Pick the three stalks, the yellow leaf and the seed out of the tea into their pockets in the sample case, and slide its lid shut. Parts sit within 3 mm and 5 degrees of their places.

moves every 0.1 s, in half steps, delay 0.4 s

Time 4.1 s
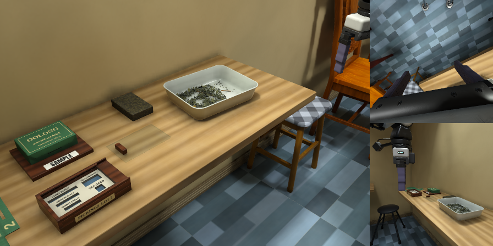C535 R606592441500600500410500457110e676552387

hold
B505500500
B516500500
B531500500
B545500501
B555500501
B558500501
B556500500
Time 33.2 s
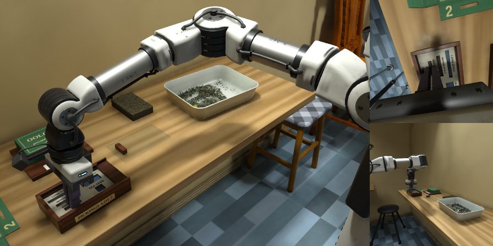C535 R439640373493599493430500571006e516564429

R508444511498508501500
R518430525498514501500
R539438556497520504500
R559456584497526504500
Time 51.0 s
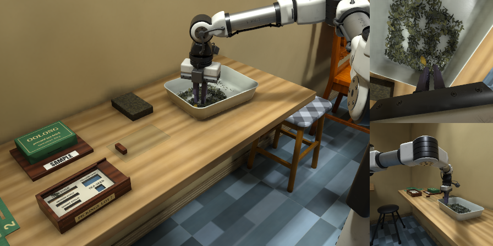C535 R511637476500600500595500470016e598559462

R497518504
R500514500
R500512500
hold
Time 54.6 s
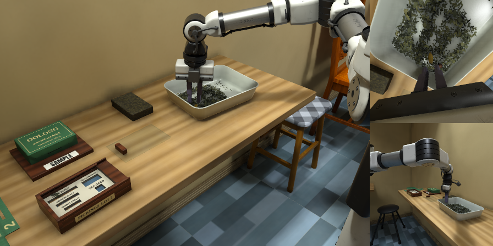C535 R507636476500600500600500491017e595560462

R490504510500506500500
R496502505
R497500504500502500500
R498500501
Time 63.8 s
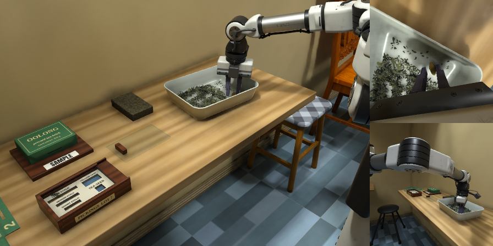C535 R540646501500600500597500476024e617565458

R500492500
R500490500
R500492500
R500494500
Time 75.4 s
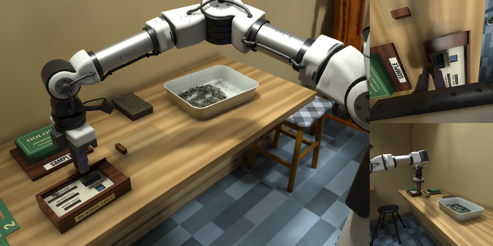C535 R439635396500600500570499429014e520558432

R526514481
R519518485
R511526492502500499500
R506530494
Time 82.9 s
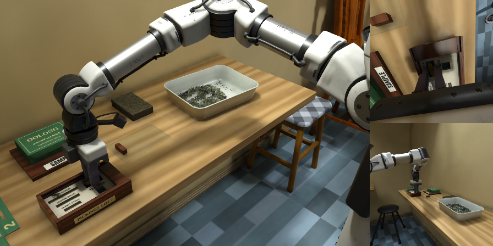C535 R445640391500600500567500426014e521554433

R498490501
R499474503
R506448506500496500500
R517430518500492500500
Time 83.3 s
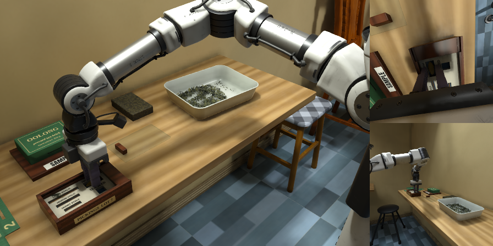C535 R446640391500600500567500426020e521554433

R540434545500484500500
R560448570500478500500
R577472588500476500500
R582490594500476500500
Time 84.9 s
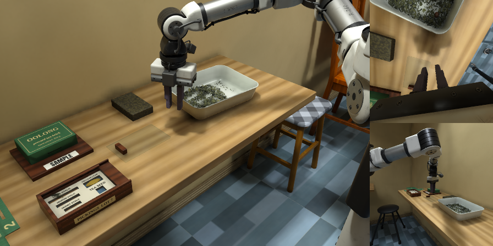C535 R494624448500600500596500472020e580547459

R530550534500488500500
R516550517500494500500
R506536506
R503522501
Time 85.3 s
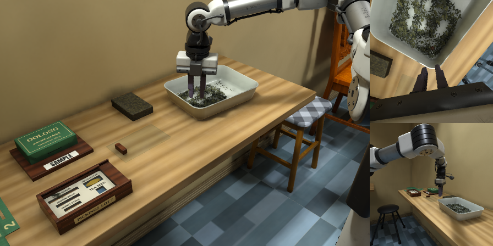C535 R509627465500600500599500487020e597549459

R500510500
R500506500
hold
hold
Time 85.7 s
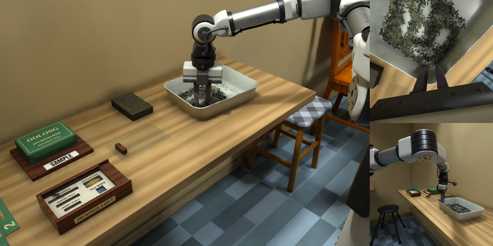C535 R512636469500600500600500492020e600554460

hold
hold
R500500500500498500500
hold
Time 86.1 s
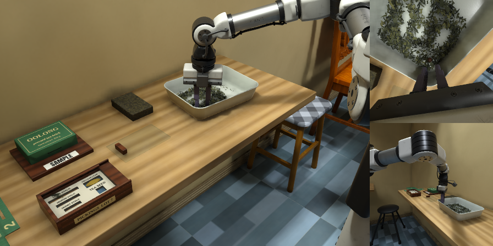C535 R512637469500600500600500491020e600555461

hold
hold
R498504505500500500497
R499510512
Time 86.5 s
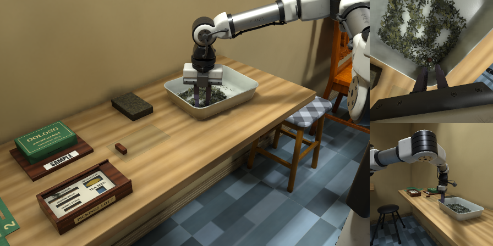C535 R512637469500600500600500492020e600555461

R501522515
R501528515
R499526512
R500520504
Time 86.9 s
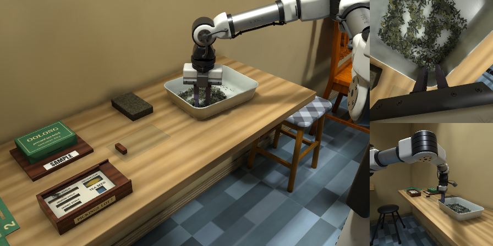C535 R512637470500600500600500492020e600555461

R500516500
R500514500
hold
hold
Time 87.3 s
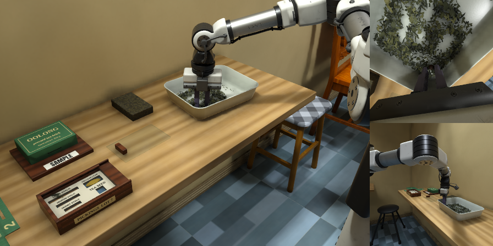C535 R512642472500600500600500492017e599558461

hold
hold
hold
hold
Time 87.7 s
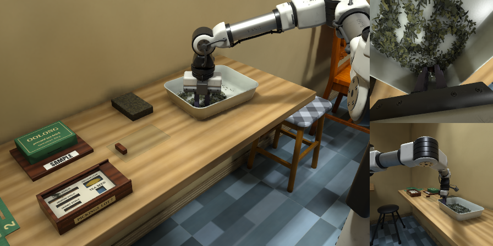C535 R512645472500600500600500492017e599560462

R500500500500500500497
hold
hold
hold
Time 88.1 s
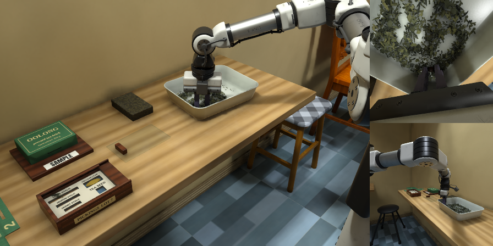C535 R512645472500600500600500492017e599560462

R500500500500500500497
hold
hold
hold
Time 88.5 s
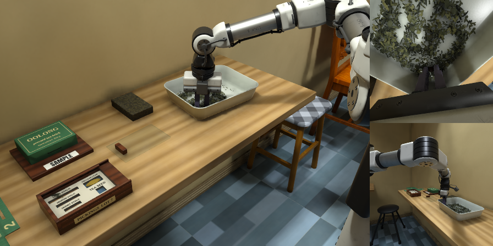C535 R512645472500600500600500492014e599560462

hold
hold
hold
R500490500
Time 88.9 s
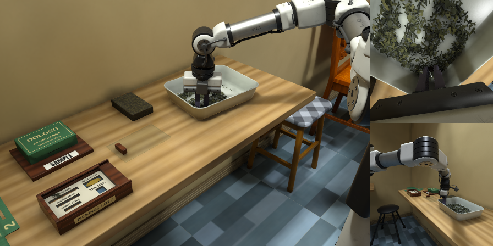C535 R512645472500600500600500492013e599560462

R500476500
R499456498
R497440495
R483424477500496500500
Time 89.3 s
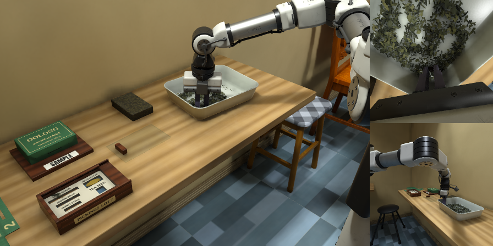C535 R512644472500600500600500492013e599560462

R468418453500492500500
R451440426499486498500
R438472406499484498500
R430492395500482500500e429498504
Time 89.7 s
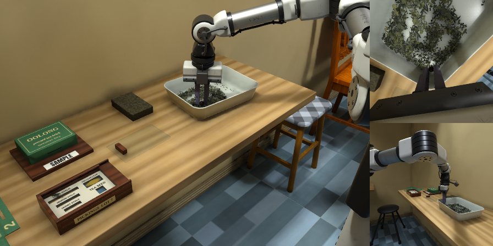C535 R512634472500600500600500492013e599555461

R429498393500480500500
R430500395500480500500
R429500393498480501500
R429500393498482501500
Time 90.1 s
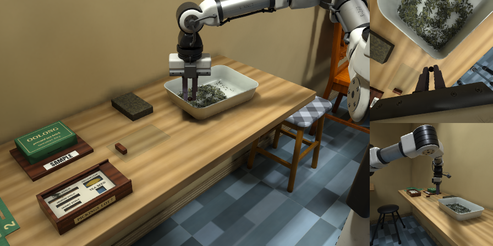C535 R501624455500600500600500503013e592548460

R430500395500482500500
R430500395500480500500
R432500394500480500500
R432500394498482501500
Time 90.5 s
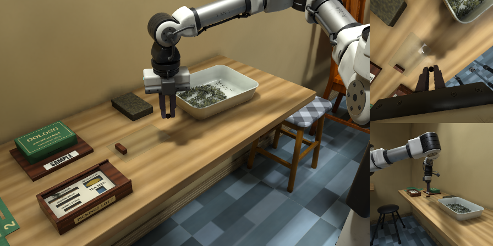C535 R486624432500600500599500517013e574548459

R432502394499482503500
R432502398501482502500
R436502402500482500500
R447512417500484500500
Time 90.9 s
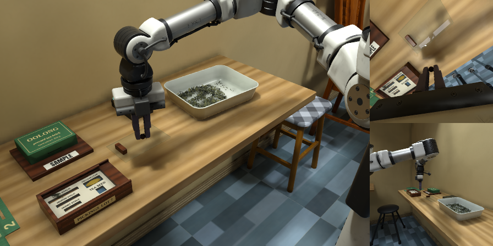C535 R472623410501600500595499531013e553549453

R458526434498486501500
R472538461499490503500
R487544480501494502500
R496536493
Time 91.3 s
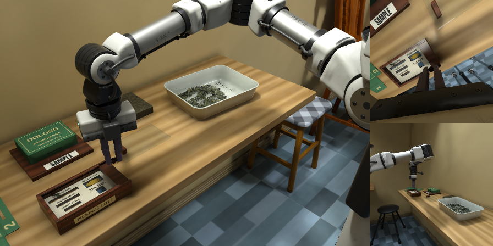C535 R458624388501600500590499543013e533551442

R499524498
R501512502
hold
R498500501500498500500
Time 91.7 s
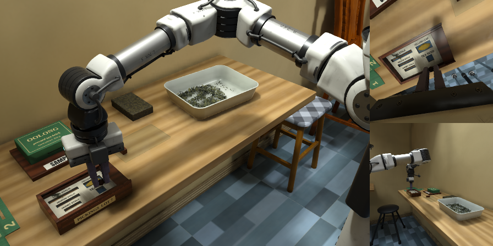C535 R454632381500600501587500549013e524555436

R498500501
hold
hold
hold
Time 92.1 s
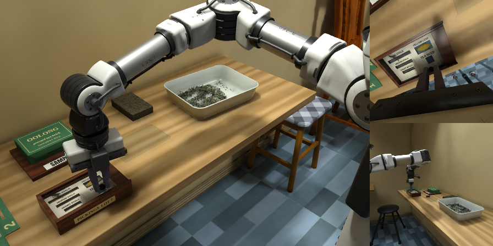C535 R454634381500600500587500549013e523557436

hold
R498502505
R495502512
R492502518
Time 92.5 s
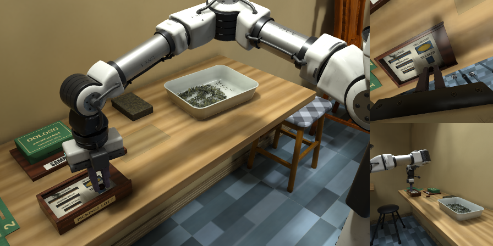C535 R453634381500600500587500549013e523557436

R492504518498502501500
R495510512
R498516505500500500500
R500520500
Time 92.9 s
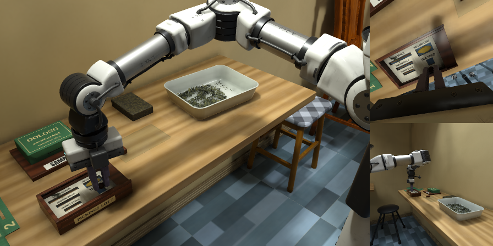C535 R453635382500600500587500549013e523557436

R500520500
R500516500
R500510500
hold
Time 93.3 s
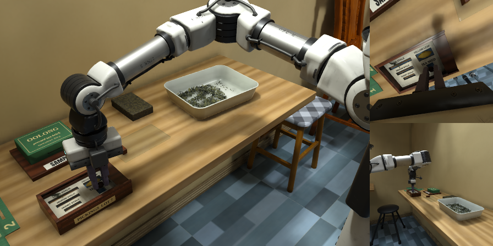C535 R452637385500600500587500549013e524559437

hold
R500500500
hold
R500500500500500500504
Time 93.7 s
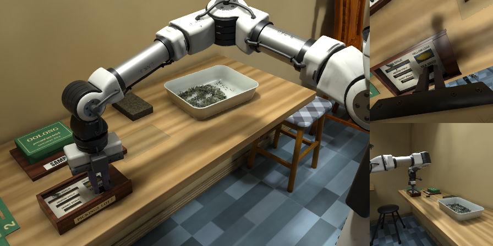C535 R452640384500600500587500549013e523560437

hold
R500498500
R500490500
R501476497500498500500
R499458489500488500500
R498448479500478500500
R499460464500474500500
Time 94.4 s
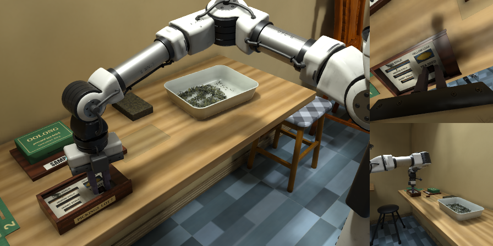C535 R452640384500600500587500549017e523560437

R499480455500474500500
R497494461499480498500
R498500476499488498500
R501500488500494500500
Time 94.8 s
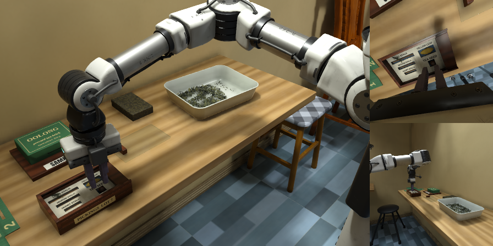C535 R452632382500600500583500556017e523557436

R500500496
R499500498
hold
hold
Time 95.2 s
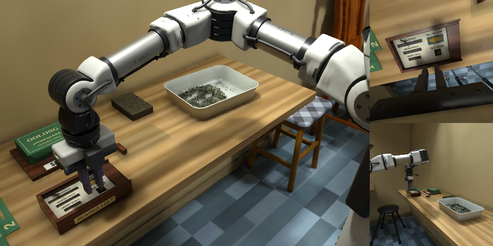C535 R451630375500600499574500567017e520556432

hold
R500490504500500500507
R501478511
R504472532
R506474558
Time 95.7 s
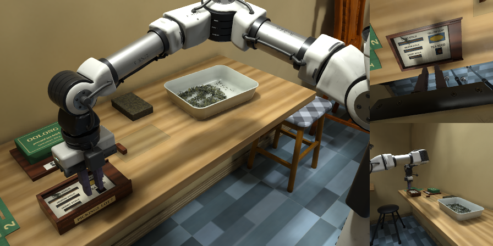C535 R451630374500600500573500568017e520556432

R508482587
R509492606
R509498618
R510500620e549512542
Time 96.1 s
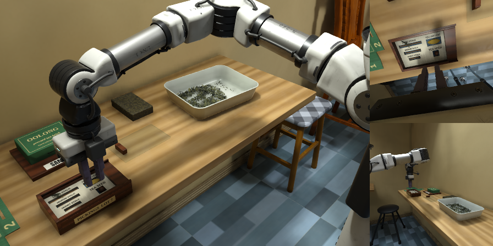C535 R452625379500600500573500568023e522554433

R511500614
R509504606
R507516589
R506528570
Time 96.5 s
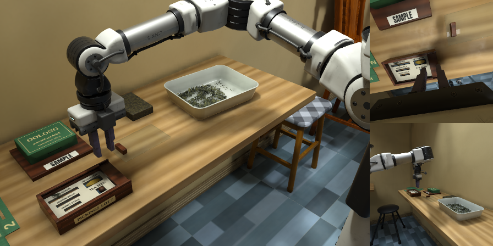C535 R453624401500600499573500568024e532553442

R504536546
R503538526
R501532511
R500520504
